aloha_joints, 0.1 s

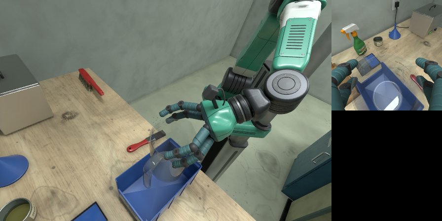R joints -71 16 107 111 -53 18, 399 417 1200, 81 9 -58, 11 -99 0, 103, tips 18 -59 147, 18 60 146, -18 63 146, -18 -64 146. Torso joints 827. Camera 458 662 1516, -11 -72 -69, -99 0 15
[-1.242, 0.287, 1.867, 1.944, -0.919, 0.315, 0.82, 0.018, -0.059, 0.147, 0.018, 0.060, 0.146, -0.018, 0.063, 0.146, -0.018, -0.064, 0.146, 0.827]

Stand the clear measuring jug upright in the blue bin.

[-1.242, 0.302, 1.889, 1.918, -0.906, 0.357, 0.82, 0.018, -0.059, 0.147, 0.018, 0.060, 0.146, -0.018, 0.031, 0.147, -0.018, -0.032, 0.147, 0.827]
